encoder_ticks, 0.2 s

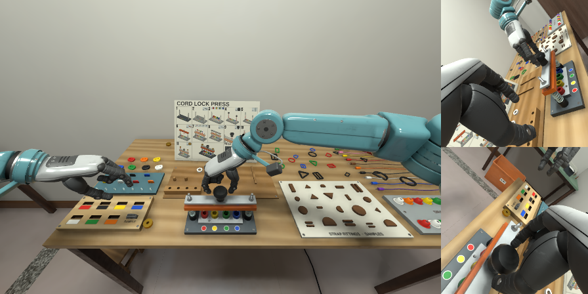R joints 112 28 -97 101 112 -51 -25, 471 2 154, -1 0 -100, -2 100 0, 31, tips 15 15 125, 16 78 126, 6 43 74. L joints 118 89 -102 122 132 -46 -48, 435 254 202, 15 -34 -93, -39 84 -37, 25, tips 15 -19 125, 16 -74 126, 6 -44 74. Torso joints 209. Base. Head 0 35. Camera 198 0 499, 81 0 -58, 0 -100 0
3318,2367,940,3192,3327,1466,1764,31,15,15,125,16,78,126,6,43,74,3393,3064,887,3439,3547,1524,1504,25,15,-19,125,16,-74,126,6,-44,74,209,0,0,2048,2047,2452

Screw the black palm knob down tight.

3258,2294,1014,3042,3454,1271,1404,31,15,15,125,16,78,126,6,44,73,3395,3065,889,3439,3548,1521,1505,25,16,-19,125,16,-74,126,6,-44,74,208,0,0,2048,2047,2454
